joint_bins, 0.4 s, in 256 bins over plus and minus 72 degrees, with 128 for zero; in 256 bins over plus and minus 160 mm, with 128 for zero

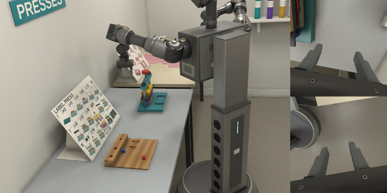R joints 115 45 -118 120 -72 10 111, 460 -316 1001, 0 0 -100, 78 -63 0, 42. L joints 108 33 -125 87 -65 17 -80, 580 319 960, 0 0 -100, 69 72 0, 66. Torso joints 755. Base. Camera -1297 1191 1759, 80 -43 -43, -51 -86 -9

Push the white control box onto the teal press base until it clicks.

128 128 128 128 128 128 128 97 125 133 126 122 129 127 118 229 128 128 128 128
